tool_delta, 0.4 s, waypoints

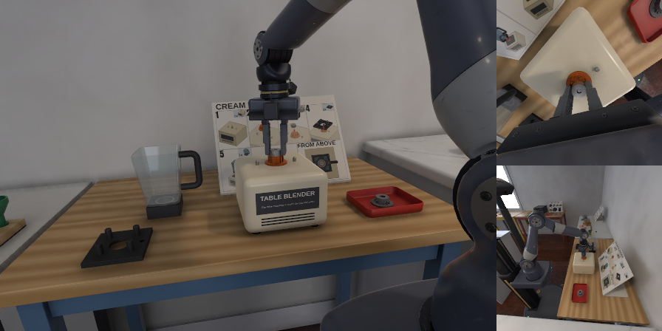R 56 166 654, 0 100 0, 96 0 -29, 26. Camera 335, -2 29 96, 100 5 0

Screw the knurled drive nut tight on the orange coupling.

R500500500500500502513
